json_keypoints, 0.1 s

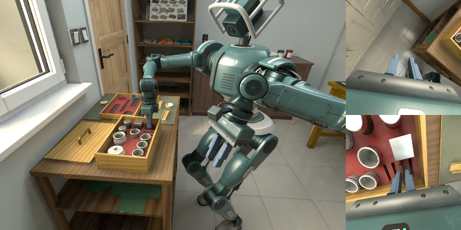R 437 -94 74, 0 0 -100, -48 -88 0, 11. L 387 378 232, 34 0 -94, -1 -100 -1, 26. Base. Camera 638 694 578, -33 -81 -49, -93 37 1
{"right": {"points": [437.6, -94.4, 193.6, 444.9, -80.7, 73.6, 430.0, -108.0, 73.6]}, "left": {"points": [345.8, 377.2, 344.5, 386.7, 354.5, 231.6, 387.0, 400.9, 231.9]}, "base": [0.0, 0.0, 0.000]}

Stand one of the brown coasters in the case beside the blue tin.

{"right": {"points": [437.7, -94.5, 193.6, 447.3, -76.5, 73.6, 427.7, -112.2, 73.6]}, "base": [-0.1, -0.1, 0.000]}
